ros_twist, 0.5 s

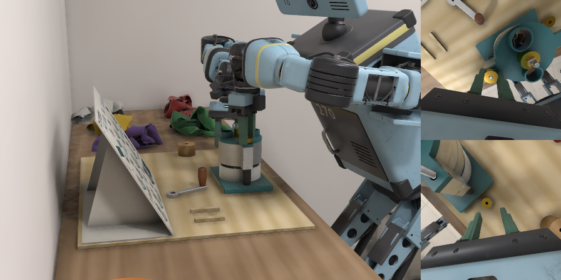R 396 -138 75, 21 27 -94, 78 -63 0, 41. L 428 95 149, 0 1 -100, -78 -62 0, 27. Base. Camera 1023 1486 536, -33 -91 -25, -94 34 -1

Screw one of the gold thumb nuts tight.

right_twist: {linear: {x: 0.000, y: 0.000, z: 0.000}, angular: {x: 0.00, y: 0.00, z: 0.00}}
right_gripper: {position: 0.041}
left_twist: {linear: {x: 0.000, y: 0.000, z: -0.001}, angular: {x: 0.00, y: 0.00, z: -0.24}}
left_gripper: {position: 0.039}
cmd_vel: {linear: {x: 0.000, y: 0.000}, angular: {z: 0.000}}
